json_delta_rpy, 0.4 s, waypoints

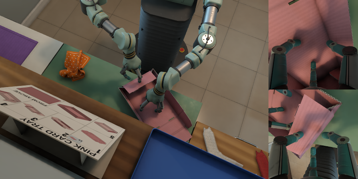R 584 -61 75, 25 29 -92, -60 -71 -38, 58, tips 0 -40 147, 31 18 147, -31 18 147. L 706 51 25, 24 -19 -95, 74 -60 30, 84, tips 0 50 147, 44 -21 147, -45 -25 146. Base. Camera 1122 56 1191, -38 -8 -92, -28 96 3

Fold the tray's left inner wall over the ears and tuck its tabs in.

{"right": {"position": {"x": -16.3, "y": -20.1, "z": 21.9}, "rotation": {"roll": -0.3, "pitch": 0.4, "yaw": 0.0}, "thumb": {"thumb_x": 0.0, "thumb_y": 0.9, "thumb_z": 0.0}, "index": {"index_x": 0.3, "index_y": 0.3, "index_z": 0.1}, "middle": {"middle_x": -0.3, "middle_y": 0.3, "middle_z": 0.1}}, "left": {"position": {"x": -0.3, "y": -2.6, "z": -17.2}, "rotation": {"roll": -1.0, "pitch": 0.0, "yaw": -0.1}, "grip": 0.65, "thumb": {"thumb_x": 0.0, "thumb_y": 0.6, "thumb_z": 0.0}, "index": {"index_x": 2.8, "index_y": 0.6, "index_z": 0.6}, "middle": {"middle_x": -8.1, "middle_y": -6.0, "middle_z": 1.0}}, "base": {"forward": 0.6, "left": 0.0, "turn_left": 0.0}}
